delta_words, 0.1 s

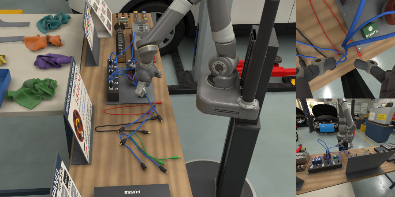R 19 1029 1462, 0 97 23, 41 -21 89, 39, tips 0 -33 159, 30 122 160, 0 29 160, -30 113 165. Base. Camera 1171, 2 60 80, 100 -3 0

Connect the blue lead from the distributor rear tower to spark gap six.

R left 1 down 24 away 6 close 6t500504499i500504497m500497500r500512491 B500500500
